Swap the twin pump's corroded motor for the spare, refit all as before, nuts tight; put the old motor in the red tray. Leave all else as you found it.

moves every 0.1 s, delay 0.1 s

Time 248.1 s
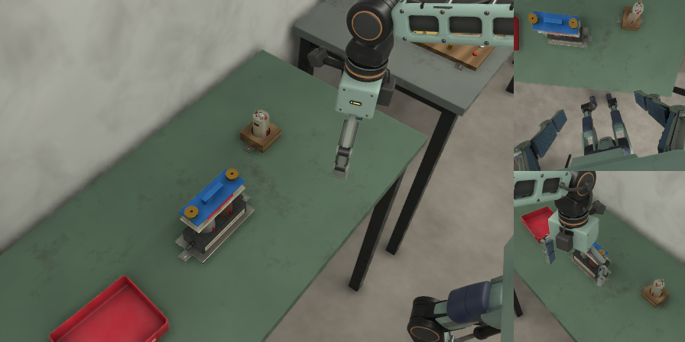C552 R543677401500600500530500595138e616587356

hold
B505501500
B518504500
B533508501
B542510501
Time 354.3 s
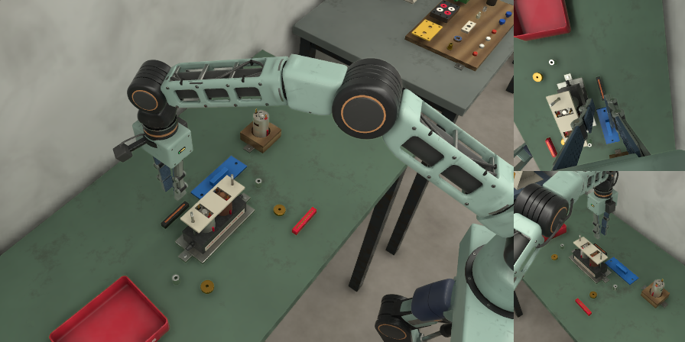C552 R459714407499600501422499562024e542631384

R537474488499501500539
R544493486
R537508488
R521515493
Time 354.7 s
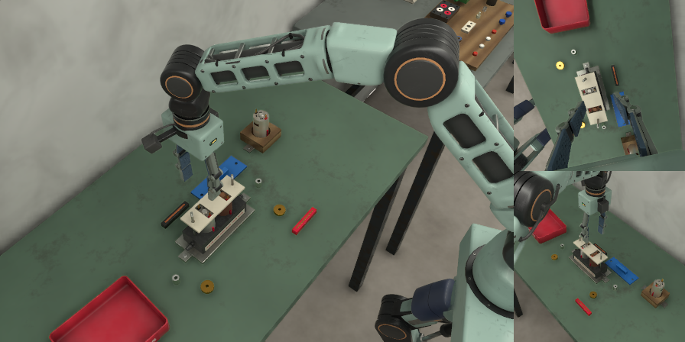C552 R476706401499600500422499563065e556612381

R507514497
R502508500
R501502500
hold
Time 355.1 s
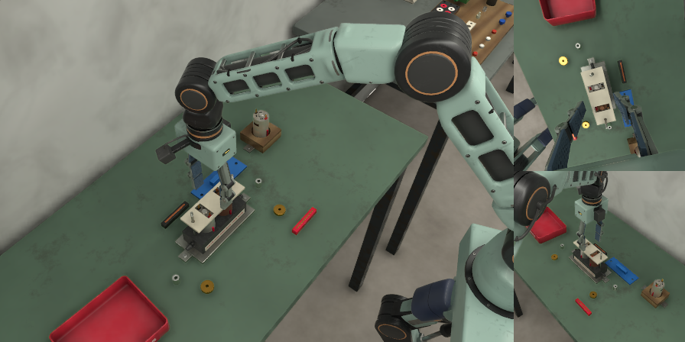C552 R479710400500600500422500563065e559609380

hold
hold
R500508500
R501516501
R501519501
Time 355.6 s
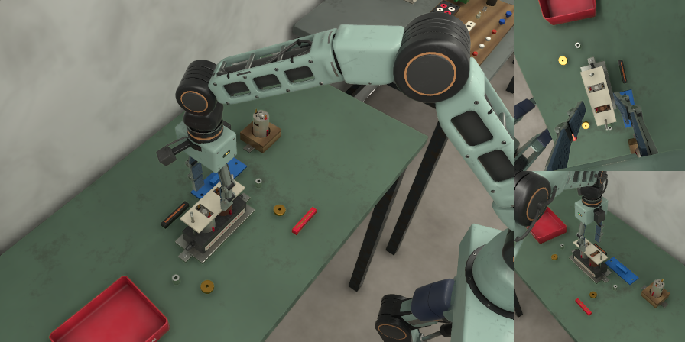C552 R480713400500600500422500563065e559610380

R500516501
R500509500
R500504500
hold
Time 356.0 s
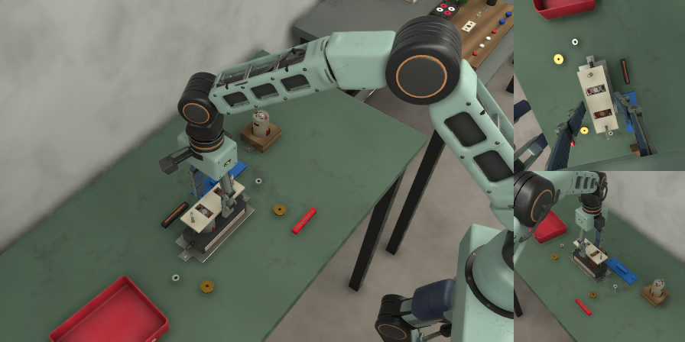C552 R480718400500600500422500563065e557612381

R500500500500500500478
hold
hold
hold
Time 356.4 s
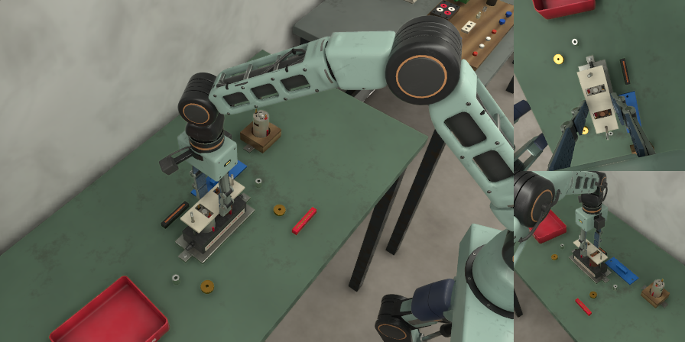C552 R480719400500600500422500563051e557612381

hold
hold
R500500500500500500490
hold
